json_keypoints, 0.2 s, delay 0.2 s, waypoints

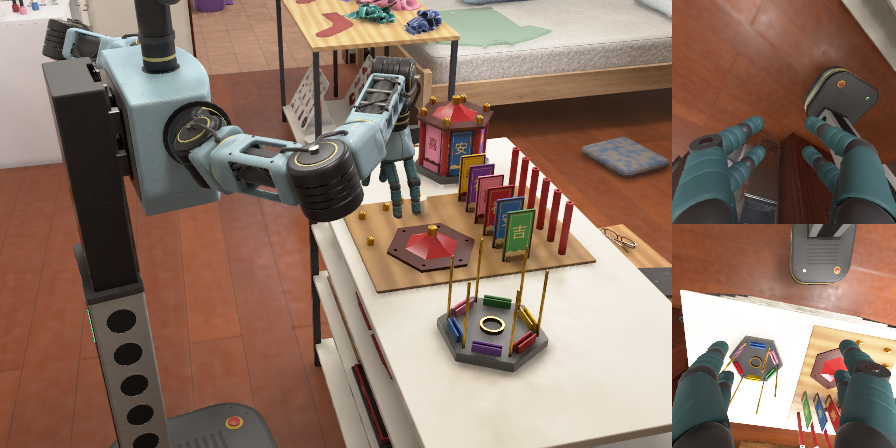R 386 -275 314, 0 0 -100, 0 100 0, 112, tips 19 -66 131, 19 66 131, -19 66 131, -19 -66 131. L 130 535 98, -23 -11 -97, 43 -90 0, 41, tips 19 29 131, 19 -29 131, -19 -29 131, -19 29 131. Base. Camera -183 -1357 979, 34 79 -51, 92 -40 -1
{"right": {"points": [385.8, -275.3, 434.0, 385.6, -341.1, 314.0, 385.6, -209.4, 314.0], "thumb": [18.6, -65.8, 131.2], "index": [18.6, 65.7, 131.2], "middle": [-18.6, 65.7, 131.2], "ring": [-18.6, -65.7, 131.2]}, "left": {"points": [157.8, 548.6, 213.8, 142.9, 507.4, 97.9, 116.7, 562.9, 97.8], "thumb": [18.6, 28.8, 131.2], "index": [18.6, -28.7, 131.2], "middle": [-18.6, -29.0, 131.0], "ring": [-18.6, 28.6, 131.2]}, "base": [0.0, 0.0, 0.000]}

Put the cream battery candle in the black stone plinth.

{"right": {"points": [385.9, -275.7, 435.0, 385.8, -341.5, 315.0, 385.8, -209.8, 315.1]}, "left": {"points": [158.1, 548.7, 214.0, 143.2, 507.4, 98.2, 116.9, 563.1, 98.0], "thumb": [18.6, 29.8, 131.1], "index": [18.6, -29.0, 131.3], "middle": [-18.6, -28.8, 131.3], "ring": [-18.6, 29.0, 131.2]}, "base": [29.3, 14.1, -0.302]}
